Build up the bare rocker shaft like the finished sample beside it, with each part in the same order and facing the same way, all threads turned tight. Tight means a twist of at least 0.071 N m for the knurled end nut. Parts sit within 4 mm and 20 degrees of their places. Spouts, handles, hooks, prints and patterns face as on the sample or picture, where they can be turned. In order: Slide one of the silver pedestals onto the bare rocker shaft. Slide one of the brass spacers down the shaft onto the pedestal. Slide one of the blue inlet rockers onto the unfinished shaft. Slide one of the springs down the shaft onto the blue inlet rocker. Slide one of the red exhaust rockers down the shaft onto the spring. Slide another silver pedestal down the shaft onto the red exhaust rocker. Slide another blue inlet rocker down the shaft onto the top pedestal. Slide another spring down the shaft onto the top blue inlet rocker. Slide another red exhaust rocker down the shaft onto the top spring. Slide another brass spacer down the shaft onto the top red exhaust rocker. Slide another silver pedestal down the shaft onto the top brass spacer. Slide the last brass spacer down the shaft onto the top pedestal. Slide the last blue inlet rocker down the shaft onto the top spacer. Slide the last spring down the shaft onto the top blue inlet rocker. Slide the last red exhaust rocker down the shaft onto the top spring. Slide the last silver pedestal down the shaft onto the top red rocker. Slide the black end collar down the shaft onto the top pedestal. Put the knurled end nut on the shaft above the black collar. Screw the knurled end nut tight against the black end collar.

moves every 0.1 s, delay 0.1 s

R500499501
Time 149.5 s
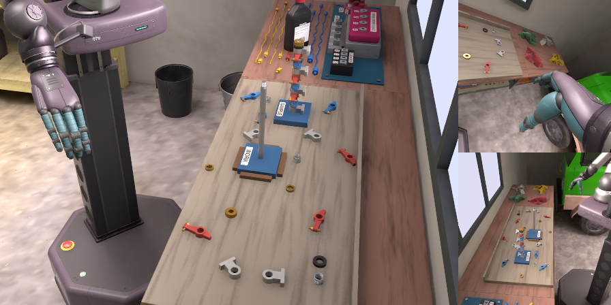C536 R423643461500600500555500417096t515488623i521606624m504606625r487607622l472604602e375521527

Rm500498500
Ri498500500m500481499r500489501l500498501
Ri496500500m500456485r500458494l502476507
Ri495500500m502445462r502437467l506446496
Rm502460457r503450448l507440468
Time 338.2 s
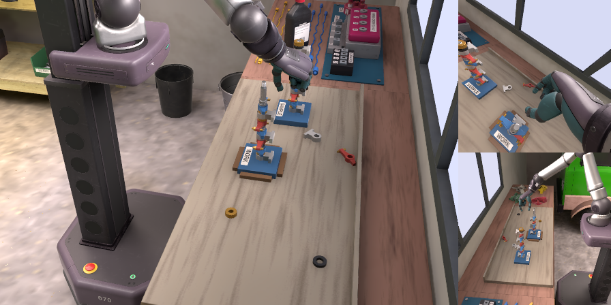C536 R538650522499595531600500503022t515521624i515573626m506543574r490540566l478539560e450548536

R517517517501524500500
R517521519501523500500
R517524519500523500500
R518527518500523499500
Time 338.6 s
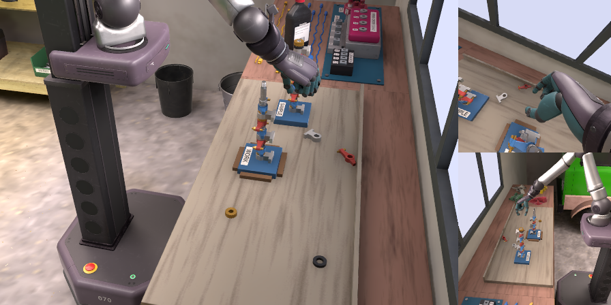C536 R545656528508595531597500474022t515521624i515573626m506543574r490540566l478539560e453547539

R519529517500523499500
R520531513501524500500
R522532511501524500500
R523531507500524500500
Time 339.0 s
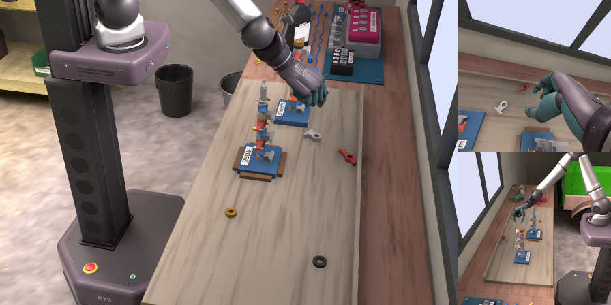C536 R553667534517594529585500448022t515521624i515573626m506543574r490540566l478539560e459552536

R523530503500523499500e527534477
R521526500500523499500e528532485
R519524499500523499500
R518520498500523499500
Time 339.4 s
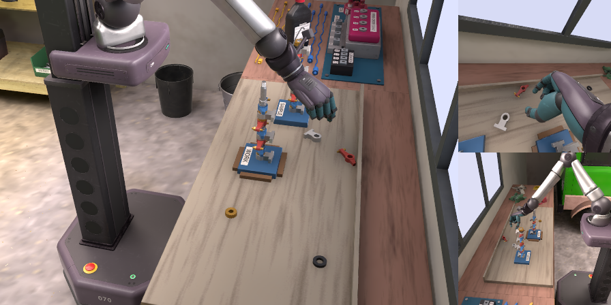C536 R561677535525594523567500426022t515521624i515573626m506543574r490540566l478539560e469563529

R517517498500523499500
R515515497500524499500
R514513498500524499500
R513512498500524499500
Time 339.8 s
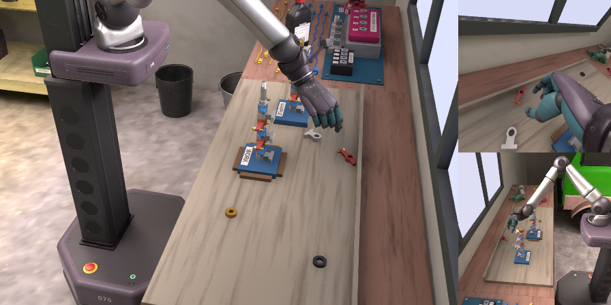C536 R568684534532594515543500410022t515521624i515573626m506543574r490540566l478539560e479571530

R513510498500523499500
R513510498500523500500
R512510498500523500500
R512510498500523499500e523525510
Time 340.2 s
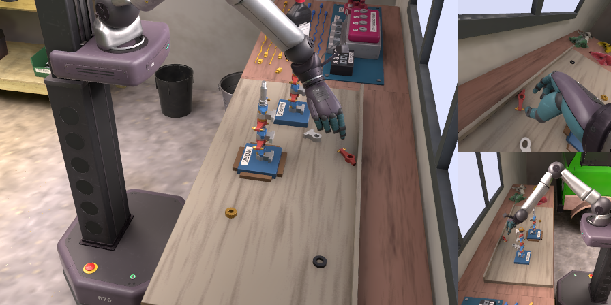C536 R573688533535593506516500401022t515521624i515573626m506543574r490540566l478539560e488577534

R511509497500523499500
R511509497500523499500
R511509498500523499500
R512510498499523499500
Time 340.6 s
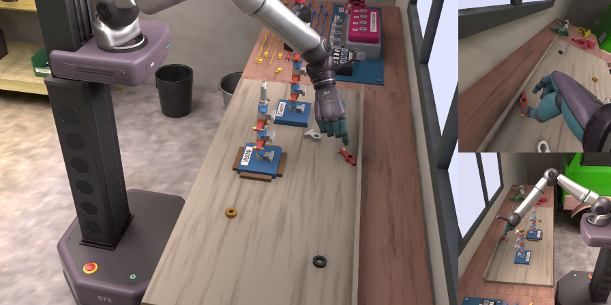C536 R578692531536593494484500401022t515521624i515573626m506543574r490540566l478539560e497588539

R511511498499523499500
R510514498500521500500
R507515498500517500500
R504511499500510500500
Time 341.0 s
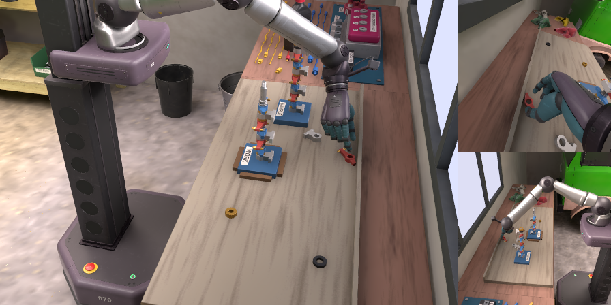C536 R581696530534593486461500408022t515521624i515573626m506543574r490540566l478539560e502596544

hold
hold
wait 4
R500499499
hold
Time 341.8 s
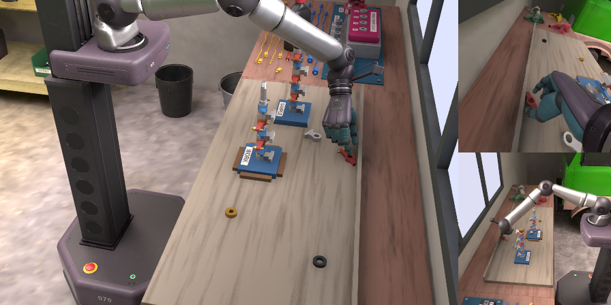C536 R582698530533593483455500410022t515521624i515573626m506543574r490540566l478539560e505601546

hold
hold
R496504496500499499500
R494510493500498499500
